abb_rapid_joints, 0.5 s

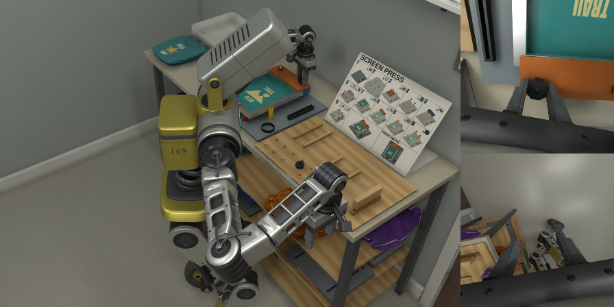R joints 98 90 -73 121 -76 111 90, 298 -389 1056, 0 0 -100, -83 -56 0, 60. L joints 48 75 -43 70 -101 92 14, 406 575 897, 0 0 -100, -40 91 0, 31. Torso joints 395. Base. Camera 52 -1179 2051, 2 75 -66, 100 -3 -1
T_ROB_R: MoveAbsJ [98.2,90.5,-73.3,121.5,-76.4,111.3,89.8], vmax, fine, tool0;
T_ROB_R: g_MoveTo 59.8;
T_ROB_L: MoveAbsJ [47.6,75.5,-43.0,69.9,-100.8,91.7,14.0], vmax, fine, tool0;
T_ROB_L: g_MoveTo 30.8;
Set_torso [394.7];
Set_base [0.0,0.0,0.0];

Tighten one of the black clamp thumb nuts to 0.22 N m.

T_ROB_R: MoveAbsJ [98.2,90.5,-73.2,121.5,-76.3,111.3,89.8], vmax, fine, tool0;
T_ROB_L: MoveAbsJ [48.2,75.9,-44.2,70.2,-100.2,91.3,-37.0], vmax, fine, tool0;
T_ROB_L: g_MoveTo 23.0;
